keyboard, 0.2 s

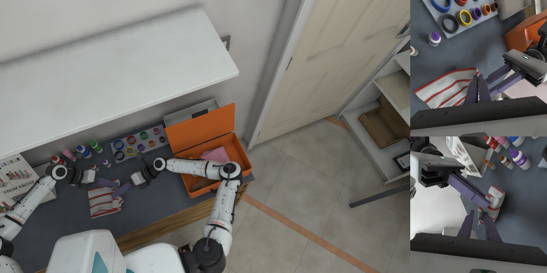R -394 1184 246, -81 42 -40, 26 88 39, 28. L -411 1184 287, 58 81 0, 81 -58 0, 4. Base. Camera 1281, 0 91 40, 100 1 0

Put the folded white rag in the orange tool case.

R> x3 L> x1
